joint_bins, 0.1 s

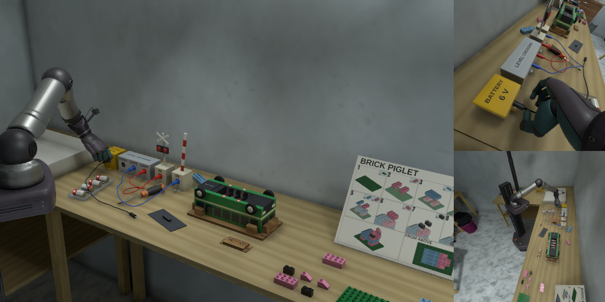R joints -59 70 16 59 -52 67 159, 409 529 55, 18 30 -94, 52 -84 -17, 15, tips 18 26 106, 17 68 107, 6 44 73, -10 40 62, -22 39 56. Torso joints 760. Base. Camera 27 -1599 943, 38 85 -37, 91 -41 0

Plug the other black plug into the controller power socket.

129 123 126 136 135 134 143 39 128 128 128 128 128 128 128 128 128 128 128 128 128 128 128 128 128 128 128
